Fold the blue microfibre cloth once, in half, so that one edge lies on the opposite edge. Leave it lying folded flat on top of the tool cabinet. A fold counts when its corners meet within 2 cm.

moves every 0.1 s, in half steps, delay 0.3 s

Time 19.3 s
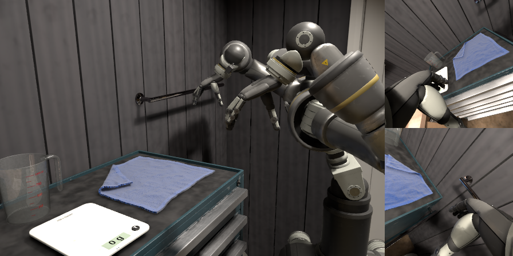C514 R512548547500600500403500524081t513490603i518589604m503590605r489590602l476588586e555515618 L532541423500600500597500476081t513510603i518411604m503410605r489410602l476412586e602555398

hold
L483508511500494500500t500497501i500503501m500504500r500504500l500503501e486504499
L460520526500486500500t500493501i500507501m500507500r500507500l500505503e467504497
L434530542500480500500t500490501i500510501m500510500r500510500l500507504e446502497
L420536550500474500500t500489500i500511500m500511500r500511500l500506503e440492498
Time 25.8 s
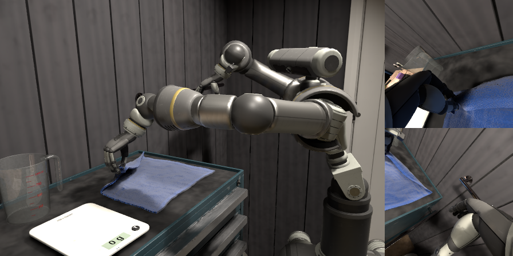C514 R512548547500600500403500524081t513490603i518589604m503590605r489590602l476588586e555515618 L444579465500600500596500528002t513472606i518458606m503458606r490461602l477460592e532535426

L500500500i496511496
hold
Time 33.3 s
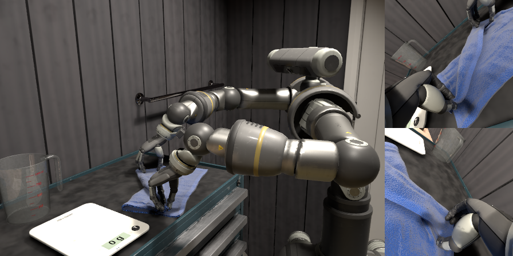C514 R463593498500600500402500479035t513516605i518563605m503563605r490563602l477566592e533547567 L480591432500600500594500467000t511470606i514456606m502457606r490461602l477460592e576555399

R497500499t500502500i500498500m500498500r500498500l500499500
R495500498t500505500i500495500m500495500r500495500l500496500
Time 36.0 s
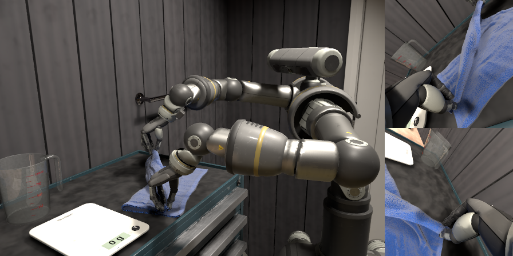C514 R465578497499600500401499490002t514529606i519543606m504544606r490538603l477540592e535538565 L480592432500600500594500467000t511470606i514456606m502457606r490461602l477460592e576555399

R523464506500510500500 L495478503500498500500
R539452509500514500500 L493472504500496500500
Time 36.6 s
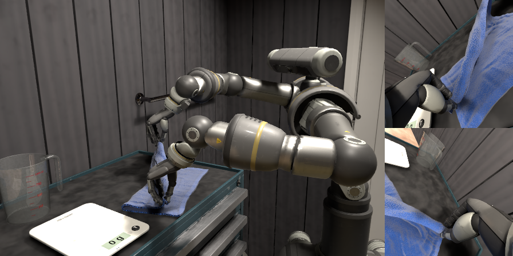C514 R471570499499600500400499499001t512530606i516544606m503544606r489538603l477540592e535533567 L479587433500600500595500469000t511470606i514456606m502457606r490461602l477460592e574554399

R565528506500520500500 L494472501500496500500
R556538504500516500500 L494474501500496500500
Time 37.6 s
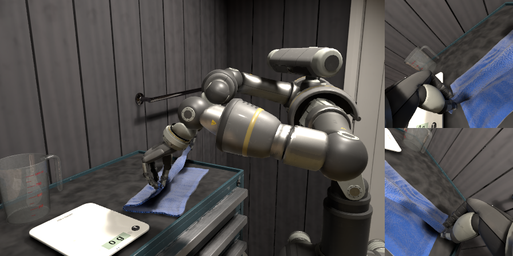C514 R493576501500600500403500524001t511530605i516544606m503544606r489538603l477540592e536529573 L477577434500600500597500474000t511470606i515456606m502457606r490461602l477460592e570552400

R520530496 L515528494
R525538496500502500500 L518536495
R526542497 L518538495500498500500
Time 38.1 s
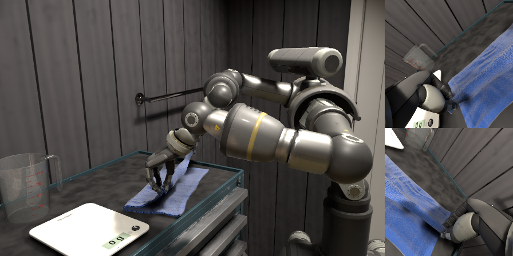C514 R496580501500600500403500525001t511530605i516544606m503544606r489538603l477540592e536530573 L479581433500600500597500474000t511470606i515456606m502457606r490461602l477460592e572553400

R513536500e494540501 L509532495
R510526501 L507524496
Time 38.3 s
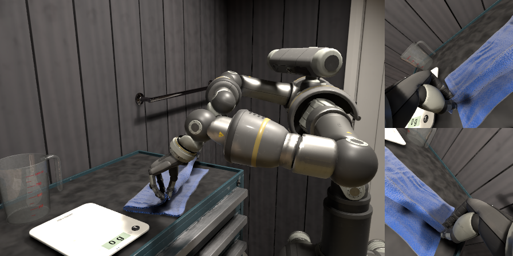C514 R499584500500600500403500525001t511530605i516544606m503544606r489538603l477540592e535532573 L481585433500600500597500475000t511470606i515456606m502457606r490461602l477460592e575555399

R507514501 L504512498
hold
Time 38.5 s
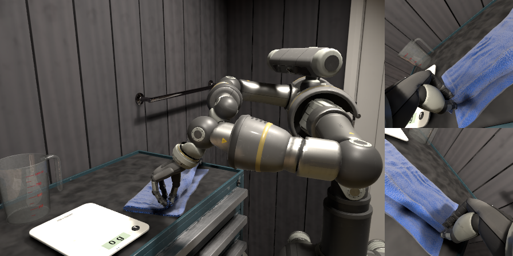C514 R500589500500600500403500525001t511530605i516544606m503544606r489538603l477540592e534537573 L482589432500600500597500475000t511470606i515456606m502457606r490461602l477460592e577555399

hold
hold
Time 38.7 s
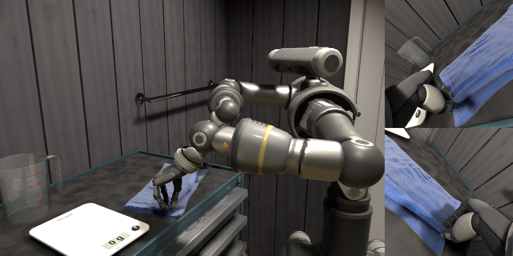C514 R501591500500600500403500525001t511530605i516544606m503544606r489538603l477540592e534540573 L483591432500600500597500475000t511470606i515456606m502457606r490461602l477460592e578555398

Rm501494497 Li502513495m501506497
Rt502513495i501494497m500499498r499505500l498504500 Lt503486495i503507498m501501499r499495500l499496501
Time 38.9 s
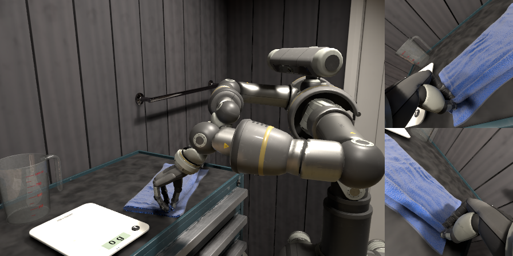C514 R501591500500600500403500525001t511530605i516544606m503544606r489538603l477540592e534540573 L483591432500600500597500475000t511470606i515456606m502457606r490461602l477460592e578555398

Rt502500498i502506500m500508499r499512501l497514501 L499500498t502500498i502493500m501491500r499485502l498487501
Rt501491499i501515500m500513499r500518500l499518500 Lt500509499i500487500m501487500r499483501l499481500
Rt501489499i500514499m500514500r500513500 Lt500511499i499484499m501486499r500485500l500486499
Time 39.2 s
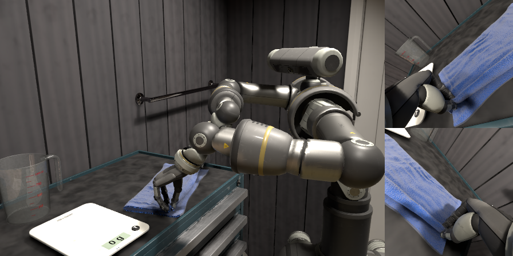C514 R501591500500600500403500525001t511530605i516544606m503544606r489538603l477540592e534540573 L483591432500600500597500475001t511470606i515456606m502457606r490461602l477460592e578555398

Rt500489500i500511499r501508499 Lt499512499i500488498m500490499r501491499
Rt500495500i500504499m500504500r501506499l502505499 Lt500505500i500495499m500495500r501495499l501496499
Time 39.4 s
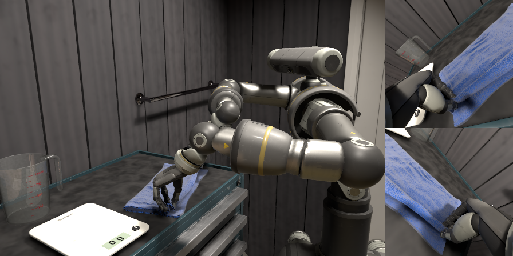C514 R501591500500600500403500525003t512530605i518546606m503546605r489542603l476544592e534540573 L483591432500600500597500475002t513470605i518455606m503455606r489457603l476456593e578555398

Rt500499500 Li501500500r501498499l501497500
Ri500499500r500503500l501502500 Li500501501
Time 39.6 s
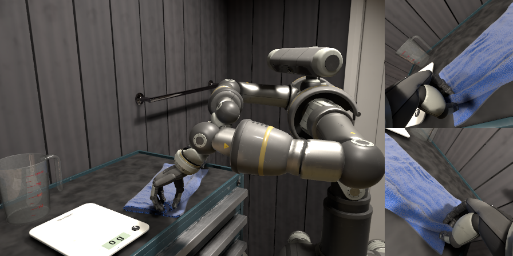C514 R501591500500600500403500525019t513524604i518555606m503555605r489554603l475556592e534540573 L483591432500600500597500475017t513475605i518445606m503446605r488445603l476444592e578555398

Lt500499500
R500498500 L500498500
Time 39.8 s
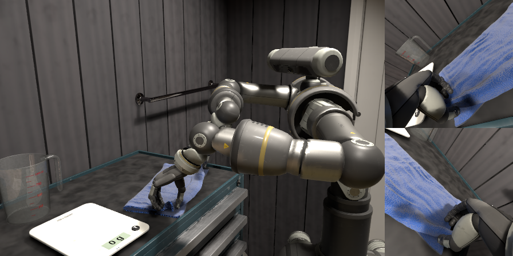C514 R501591500500600500403500525028t513519604i518560605m503559605r489556602l476559592e534540573 L483591432500600500597500475028t513481604i518440605m503441605r489441603l476442592e578555398

R500486500 L500486500
R501470502 L502470499
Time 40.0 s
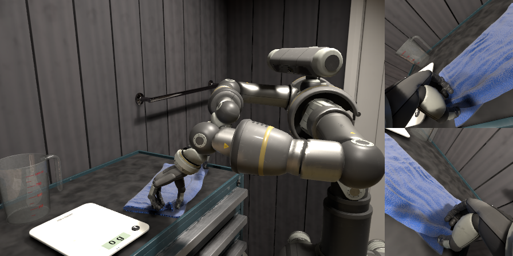C514 R501591500500600500403500525027t513519604i518559605m503559605r490559602l477561592e534540573 L483591432500600500597500475027t513481605i518441605m503441605r490441602l477439592e578555398

R503454505 L506454499
R507444512 L516442496
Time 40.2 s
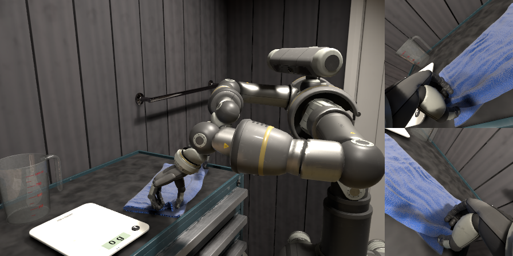C514 R501591500500600500403500525027t513520604i518559605m503559605r489559602l477561592e534540573 L483591432500600500597500475027t513480604i518441606m503441605r490441602l477439592e578555398

R513438532 L533438489
R519436549e515440549 L551436481
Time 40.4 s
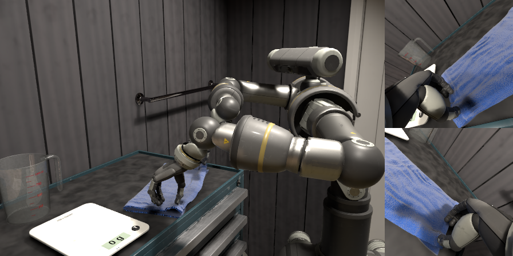C514 R501587500500600500403500525027t513520604i518559605m503559605r489559602l477561592e534538574 L483587432500600500597500475027t513480604i518441606m503441605r490441602l477439592e578555398

R527434563e521436561 L567434477
R532432569 L575432475
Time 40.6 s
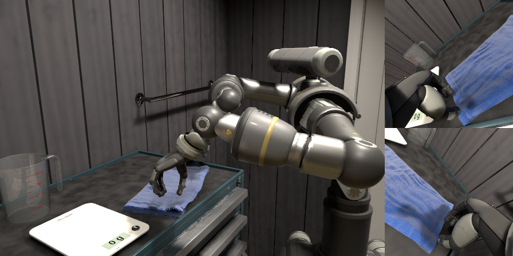C514 R502581502500600500403500525027t513520604i518559605m503559605r489559602l477561592e535535575 L485580431500600500597500475027t513480604i518441606m503441605r490441602l477439592e578555398

R533432571 L575432475
R531438570e538446566 L571438476e529512498
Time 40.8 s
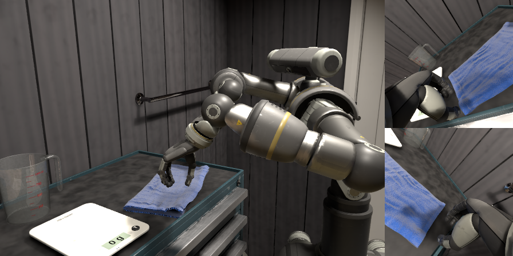C514 R505574508500600500403500525027t513520604i518559605m503559605r489559602l477561592e536529580 L491573429500600500597500475027t513480604i518441606m503441605r490441602l477439592e582557398

R524446562e542444557 L563446478e524506498
R522452549 L554454482
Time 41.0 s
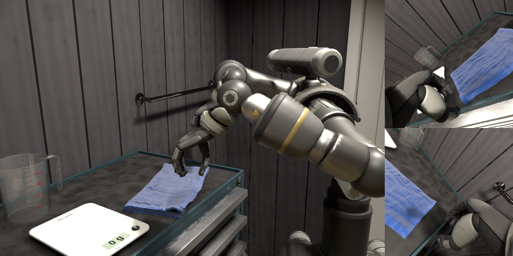C514 R508566516500600500403500525027t513520604i518559605m503559605r489559602l477561592e539524588 L500566426500600500597500475027t513480604i518441606m503441605r490441602l477439592e586560398

R512474527 L531474490
R503494510 L509494495
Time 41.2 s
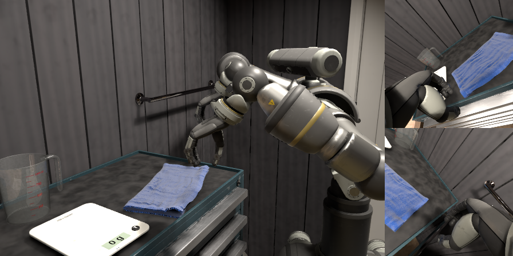C514 R511560523500600500403500525027t513520604i518559605m503559605r489559602l477561592e542518595 L507560424500600500597500475027t513480604i518441606m503441605r490441602l477439592e589561398

hold
hold
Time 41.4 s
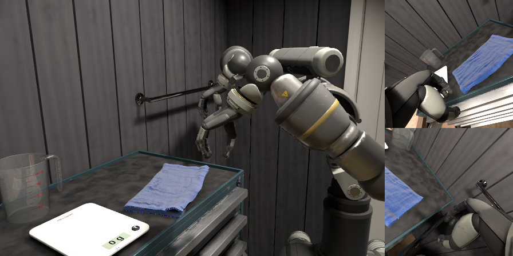C514 R514555528500600500403500525027t513520604i518559605m503559605r489559602l477561592e546514601 L513555422500600500597501475027t513480604i518441606m503441605r490441602l477439592e591562398

R500498500
hold
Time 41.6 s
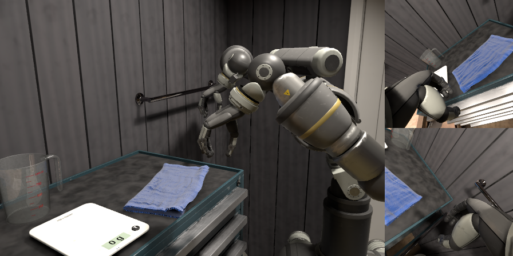C514 R514555529500600500403500525027t513520604i518559605m503559605r489559602l477561592e547514602 L513555422500600500597500475027t513480604i518441606m503441605r490441602l477439592e592562398

hold
hold
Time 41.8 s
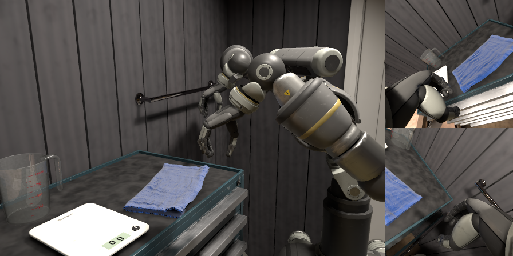C514 R514555529500600500403500525027t513520604i518559605m503559605r489559602l477561592e547514602 L513555422500600500597500475027t513480604i518441606m503441605r490441602l477439592e591562398

hold
hold
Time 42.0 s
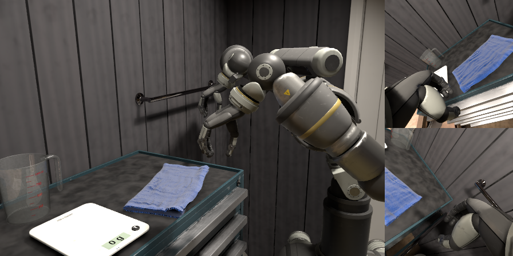C514 R513555528500600500403500525027t513520604i518559605m503559605r489559602l477561592e547514602 L513555422500600500597500475027t513480604i518441606m503441605r490441602l477439592e591562398

hold
hold
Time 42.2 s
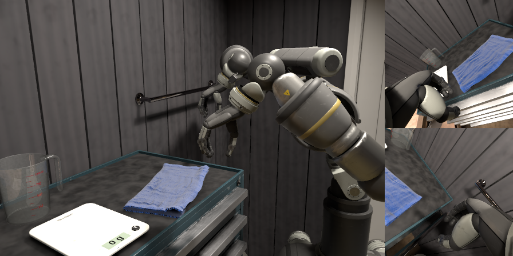C514 R514555529500600500403500525027t513520604i518559605m503559605r489559602l477561592e547514602 L513555422500600500597500475027t513480604i518441606m503441605r490441602l477439592e591562398

hold
hold
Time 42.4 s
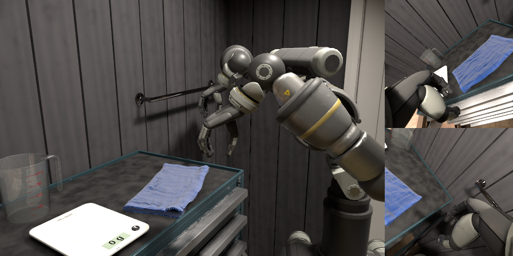C514 R514555528500600500403500525027t513520604i518559605m503559605r489559602l477561592e547514602 L513555422500600500597500475027t513480604i518441606m503441605r490441602l477439592e591562398

hold
hold
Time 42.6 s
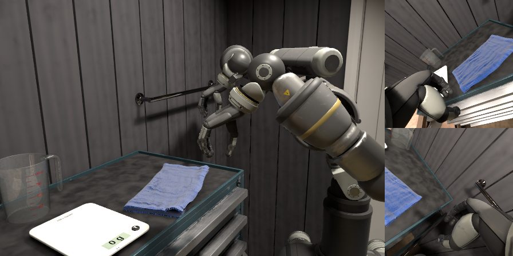C514 R513555528500600500403500525027t513520604i518559605m503559605r489559602l477561592e547514602 L513555422500600500597500475027t513480604i518441606m503441605r490441602l477439592e591562398

hold
hold
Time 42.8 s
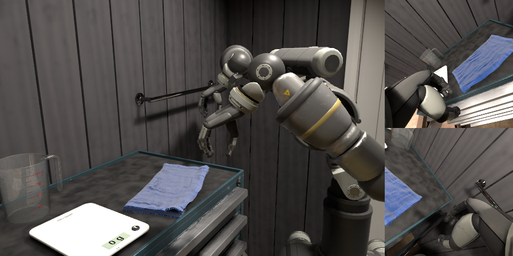C514 R514555528500600500403500525027t513520604i518559605m503559605r489559602l477561592e547514602 L513555422500600500597500475027t513480604i518441606m503441605r490441602l477439592e591562398

done
